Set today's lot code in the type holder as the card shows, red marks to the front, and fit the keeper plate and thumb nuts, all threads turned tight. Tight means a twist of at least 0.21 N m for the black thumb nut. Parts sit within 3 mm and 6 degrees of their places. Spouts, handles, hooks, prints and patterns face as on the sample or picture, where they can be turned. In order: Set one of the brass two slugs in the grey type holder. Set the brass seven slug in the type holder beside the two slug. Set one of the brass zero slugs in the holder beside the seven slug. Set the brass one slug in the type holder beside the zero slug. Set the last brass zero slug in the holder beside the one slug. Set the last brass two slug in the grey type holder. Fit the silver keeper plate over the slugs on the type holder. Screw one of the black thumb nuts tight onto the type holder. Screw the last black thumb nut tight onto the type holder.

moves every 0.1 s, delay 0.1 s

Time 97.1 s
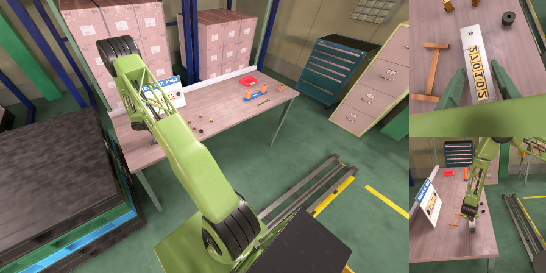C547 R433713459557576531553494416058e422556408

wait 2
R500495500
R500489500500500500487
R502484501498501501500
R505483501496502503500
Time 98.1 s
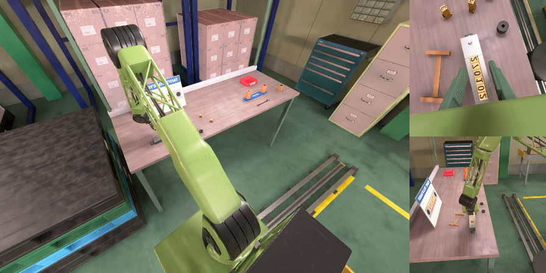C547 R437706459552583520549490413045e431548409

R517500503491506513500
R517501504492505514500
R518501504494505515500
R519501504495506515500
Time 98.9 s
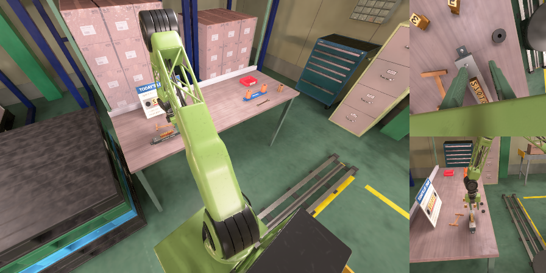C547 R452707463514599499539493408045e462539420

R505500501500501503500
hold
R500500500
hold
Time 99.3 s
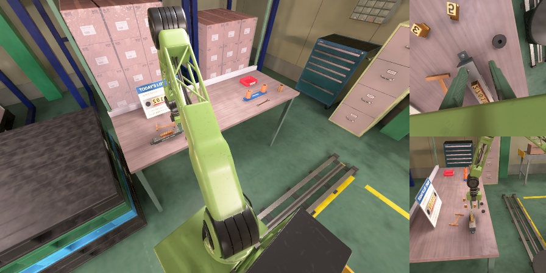C547 R455707463507600499537496407045e467538421

B500500499
B500503489
B501509473
B502516455
B501520444
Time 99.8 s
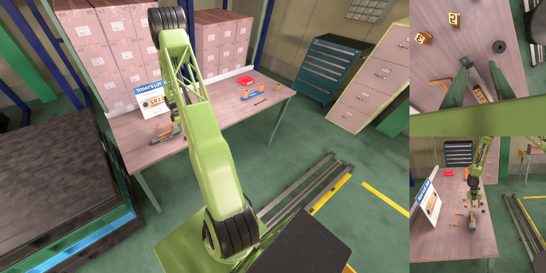C547 R455707463508600499537496407045e467538421

B500521440
B500519445
B500515456
B499509474
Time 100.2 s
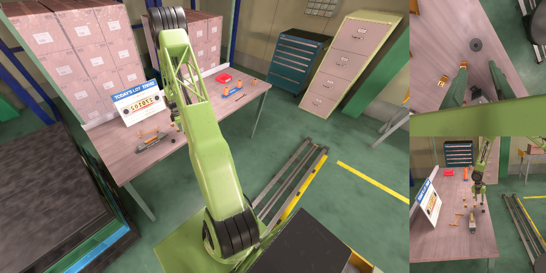C547 R455707463507600498537496407045e468538421

hold
hold
hold
hold
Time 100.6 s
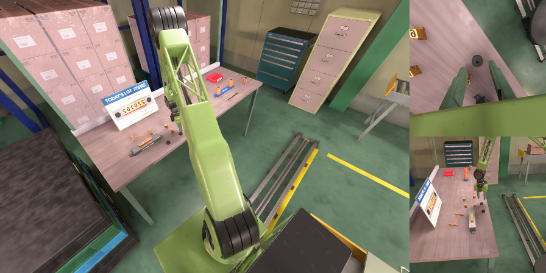C547 R455707463507600498537496407045e467538421

hold
hold
R499506500500500503500
R499511500501500505500
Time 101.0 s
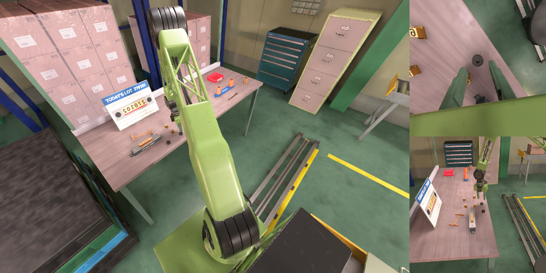C547 R455707463508600498537496407045e467538421

R500513500501501505500
R500510499501501504500
R500506500
hold
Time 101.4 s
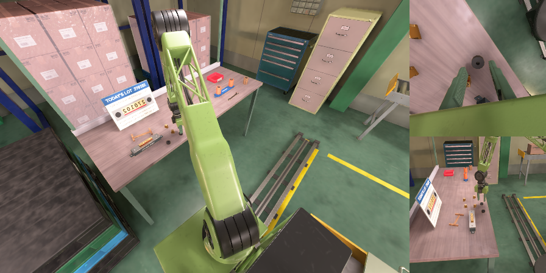C547 R454711463501600500537499407045e469540424

hold
hold
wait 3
R499499499
hold
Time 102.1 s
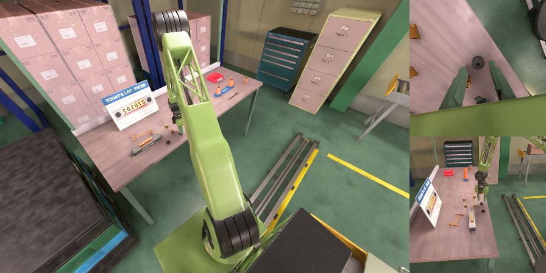C547 R454712463500600500537500407045e469541424

hold
hold
R500507500
R499513500
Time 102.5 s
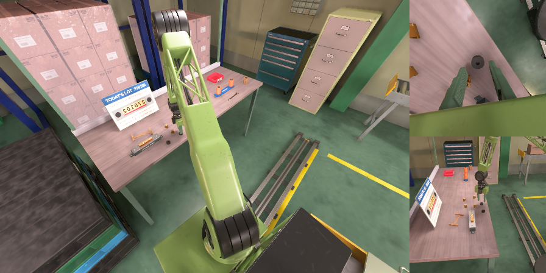C547 R454712463500600500537500407045e468541424

R499518500
R499518499
R500514499
R500508500
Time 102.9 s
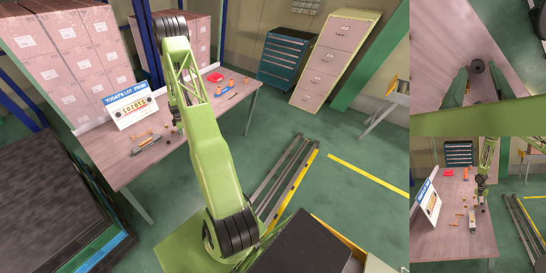C547 R454718463500600500537500407045e467546427

R500503500
hold
R500501500500500501473
hold
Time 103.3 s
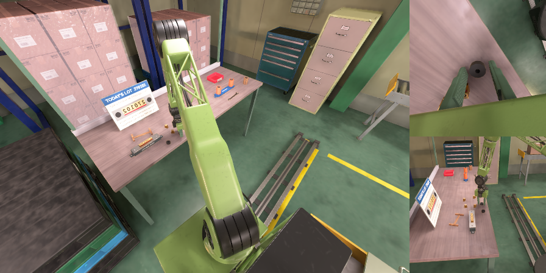C547 R454720463500600500537500407045e467548428

R500500500
hold
hold
hold
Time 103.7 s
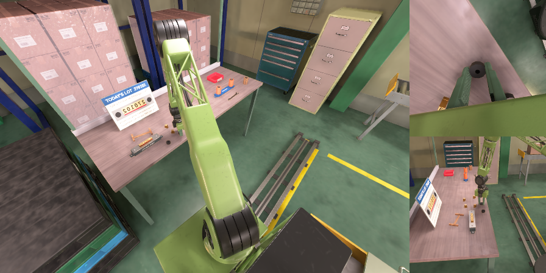C547 R454720463499600500537500407029e467548428

hold
hold
R500495500
R500489500
R498483499500498500500
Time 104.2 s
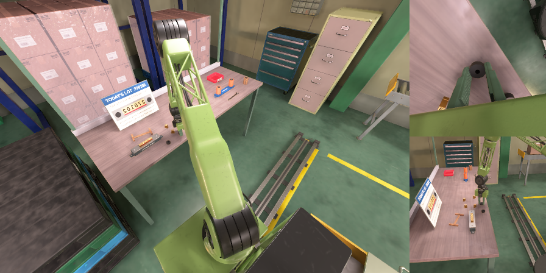C547 R454720463499600500537500407028e467547427

R494481498500496500500
R486485496500491499500
R479491494500486499500
R474495494499483500500
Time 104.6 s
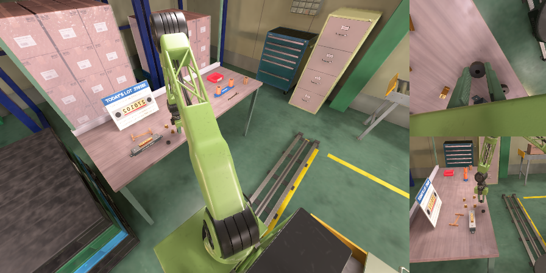C547 R450712462500600500546500411028e464541423

R473495493499483500500
R472496493500482500500
R471496493500482500500
R472496493500482501500
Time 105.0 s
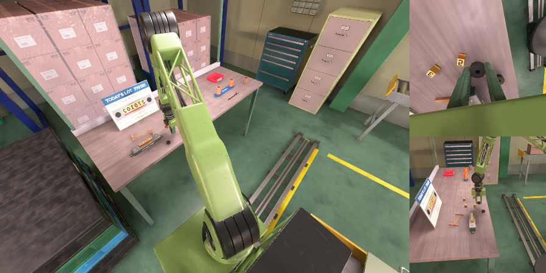C547 R439711459501600499565499424028e458541419

R472496493500482501500
R472496492500482500500
R471496492500482500500
R472495493500482501500
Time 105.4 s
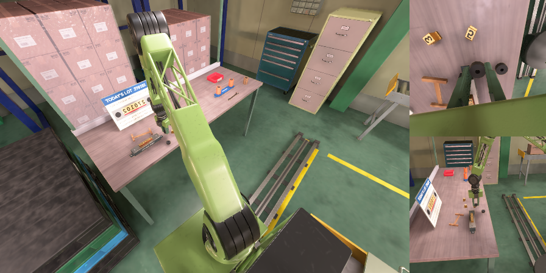C547 R427709456500600499583499444028e449540415

R472495493500482501500
R474496493500484500500
R478497494500486500500
R485498496500490500500
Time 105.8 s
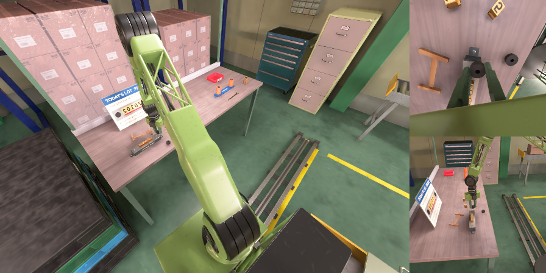C547 R415707453500600499594500467028e442540410

R492499498500495501500
R496500499500498500500
hold
hold
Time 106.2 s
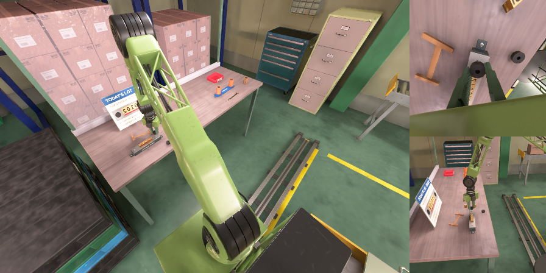C547 R411707452500600499597500477028e439540409

hold
hold
R501503500
R501506500
R501508500
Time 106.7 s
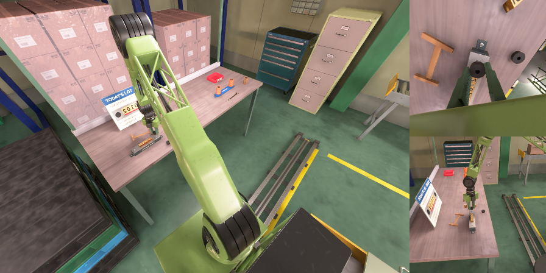C547 R411708452500600499597500477028e439541409

R500507500
R500506500
R500505500501500500500
R500503500
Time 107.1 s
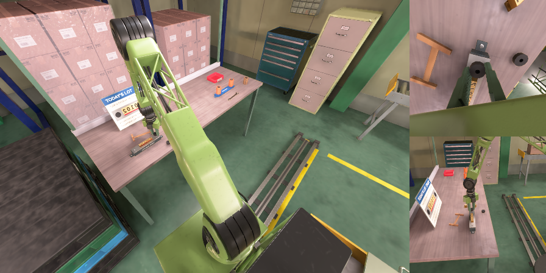C547 R411710452500600500597500477028e438543410

R499502500
hold
hold
R500502501500516501500
R500502501500533501500
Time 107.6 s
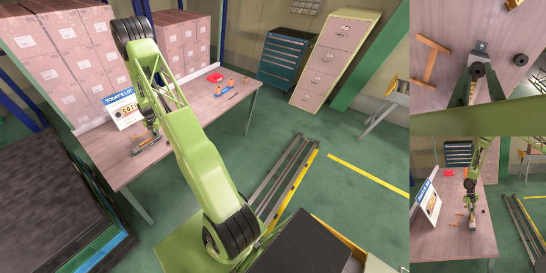C547 R411711452500600500595500468028e438543411

R499502500500541500500
R499502500500541500500
R500502500500541500500
R500502500500541500500
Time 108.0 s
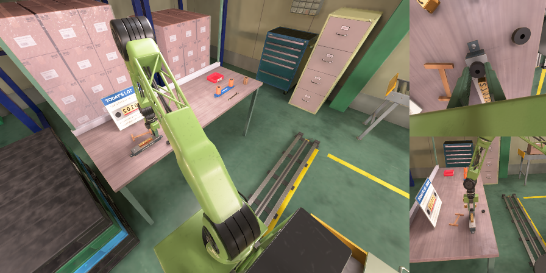C547 R411711452500600500566500425028e438543410

R500502500500541500500
R500502500500541500500
R500502500500541500500
R500502500500541500500
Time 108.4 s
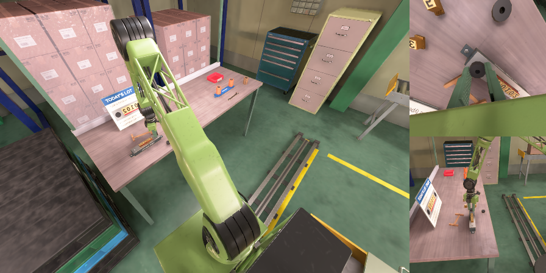C547 R411711452500600500512500401028e438543410

R500502499500541500500
R500502499500542500500
R501502499500542500500
R501502499500541500500
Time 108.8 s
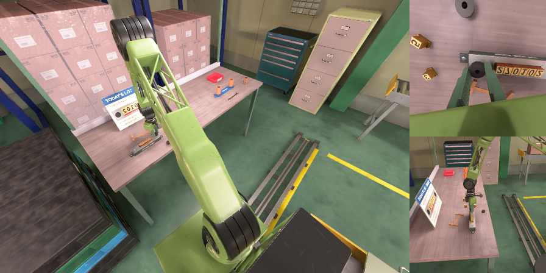C547 R411711452500600500447500415028e438543410

R500502499500541500500
R500502498500541500500
R500502498500541500500
R500502498500542500500
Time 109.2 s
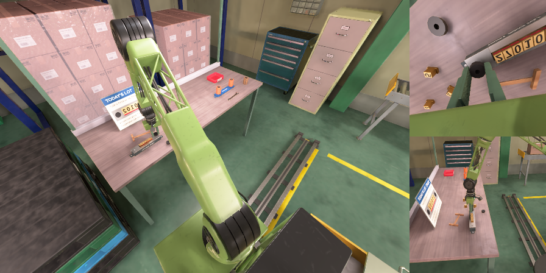C547 R411711452500600500412500453028e438543410

R500502498499543500500
R500502498499543500500
R500502498500543500500
R499502498499543500500
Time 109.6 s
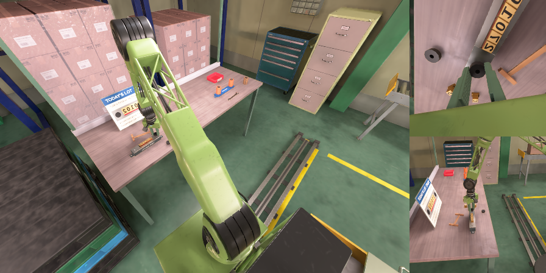C547 R411711452500600501402500522028e438543410

R499502498499542500500
R499502498500542500500
R499502498499543500500
R498502498499543500500
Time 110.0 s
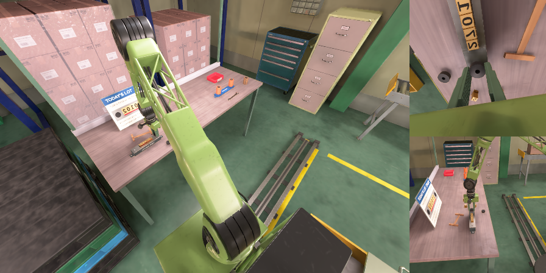C547 R411711452500600500434500575028e438543411

R498502498500542500500
R498502498500542500500
R498502499499543501500
R498502499500543501500
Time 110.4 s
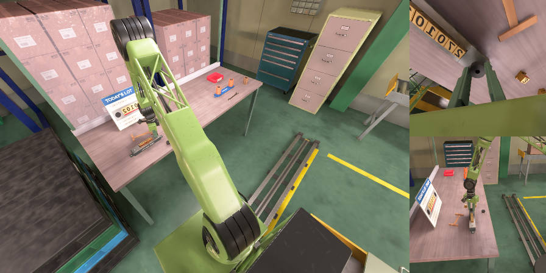C547 R412711452500600500482500598028e438543410

R498502499500543500500
R498502499499542501500
R498502499500542501500
R498502500500543500500
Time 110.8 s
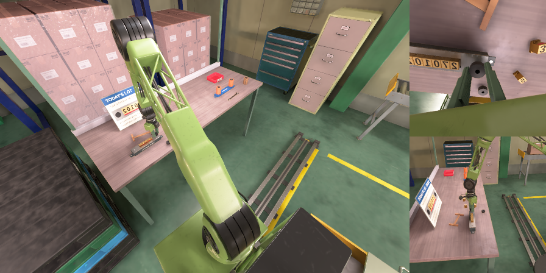C547 R412711452500600500543500590028e438543411

R498502500500532501500
R498502500500515501500
hold
hold
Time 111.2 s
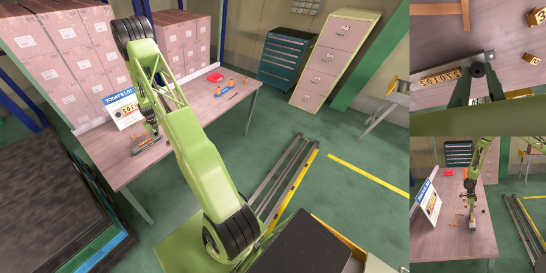C547 R412711452500600500573500569028e438543411

R498502500500500500510
R498502500500500500509
hold
hold
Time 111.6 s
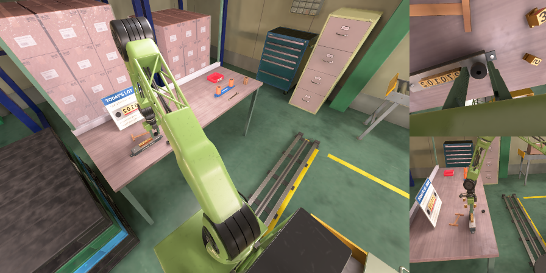C547 R411711452501600500573499569037e438543410

R500500500500496501500
R500500500500482501500
R500500500500467500500
R500500500500460500500
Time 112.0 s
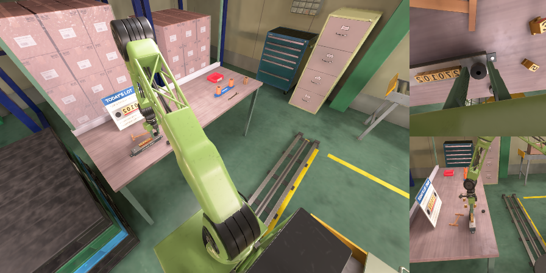C547 R411711452500600500553500585037e438543411

R500500500500459500500
R501500500500460500500
R500500500500460500500
R500500500500459500500
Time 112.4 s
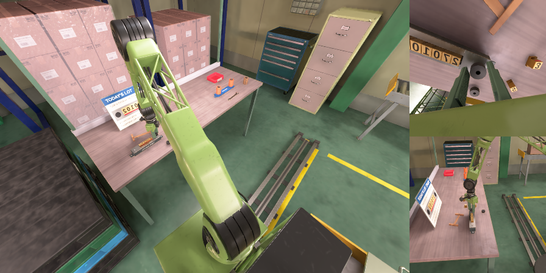C547 R411711452500600500503500600037e438543411

R500500500500459500500
R500500500500459500500
R500500500500459500500
R500500500500460500500
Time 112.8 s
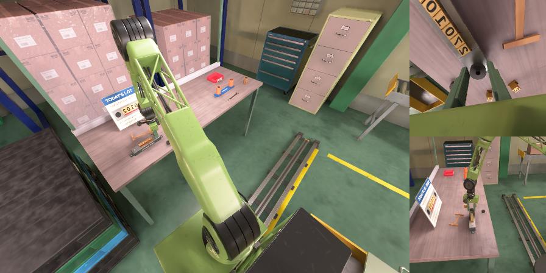C547 R411711452500600500445500583037e438544411

R500499500500460500500
R500500500500459500500
R500500500500459500500
R500500500500459500500
